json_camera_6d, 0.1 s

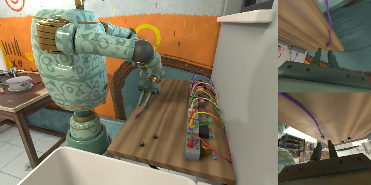R 18 60 816, -37 87 -32, 87 20 -45, 22. L 128 -118 1226, 64 47 60, -50 -34 80, 22. Base. Camera 433, 0 -92 -40
{"right": {"position": [0.018, 0.060, 0.816], "rotation": [0.332, 0.445, 0.832, 0.870, 0.197, -0.452], "gripper": 0.022}, "left": {"position": [0.128, -0.118, 1.226], "rotation": [-0.582, 0.813, -0.014, -0.496, -0.341, 0.799], "gripper": 0.022}, "base": [0.000, 0.000, 0.000]}

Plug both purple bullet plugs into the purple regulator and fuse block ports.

{"right": {"position": [0.010, 0.066, 0.817], "rotation": [0.326, 0.447, 0.833, 0.869, 0.205, -0.450], "gripper": 0.022}, "left": {"position": [0.122, -0.117, 1.238], "rotation": [-0.585, 0.811, -0.001, -0.492, -0.353, 0.796], "gripper": 0.022}, "base": [0.000, 0.000, 0.000]}
